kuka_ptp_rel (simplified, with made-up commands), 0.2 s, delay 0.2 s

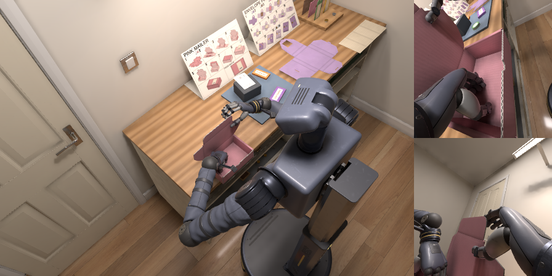R joints 13 27 -20 92 139 -57 -84, 481 -65 1035, 11 95 -29, 25 26 93, 56, tips 15 11 124, 21 82 125, 4 83 125, -13 83 121, -28 85 109. L joints 29 39 -61 111 45 -53 -2, 419 59 837, 1 -1 -100, -49 87 -2, 38, tips 16 -24 123, 21 -78 125, 4 -76 125, -13 -77 122, -27 -79 109. Torso joints 768. Base. Camera -182 535 2184, 48 -33 -82, -68 -73 -11

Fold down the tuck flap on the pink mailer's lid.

R: PTP_REL {A1 2.20, A2 0.38, A3 -0.78, A4 -0.16, A5 -2.56, A6 -3.28, A7 -3.19}
R: SET_index({index_x -0.4, index_y 0.3, index_z 0.9})
L: PTP_REL {A1 -0.04, A2 0.12, A3 0.03, A4 0.02, A5 0.10, A6 0.12, A7 -0.09}
L: GRIP(60.2)
L: SET_thumb({thumb_x -0.2, thumb_y -1.0, thumb_z -0.7})
L: SET_index({index_x -1.1, index_y -3.9, index_z -0.3})
